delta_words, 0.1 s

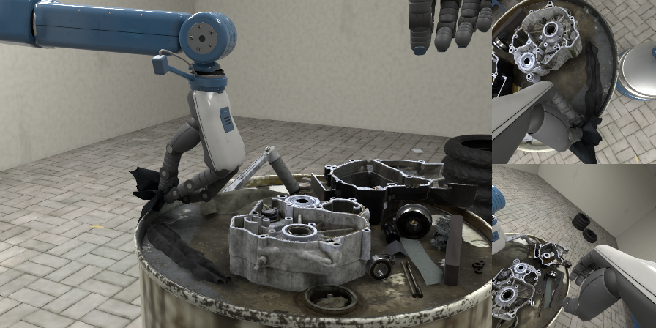R 218 33 696, 0 100 0, 46 0 89, 42, tips 21 35 177, 30 99 178, 6 98 178, -18 99 173, -39 103 155. L -126 314 935, -59 77 26, -70 -64 32, 0, tips 19 -49 176, 29 -69 177, 6 -68 177, -18 -70 173, -39 -73 155. Camera 366, 0 27 96, 100 0 0

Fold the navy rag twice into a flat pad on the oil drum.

R right 0 tipaway 0 close 1t500500500i500500499r500500500l500500500 L right 13 down 3 near 6 tipnear 2 tipright 5t504487497i499508498m500502499r500499500
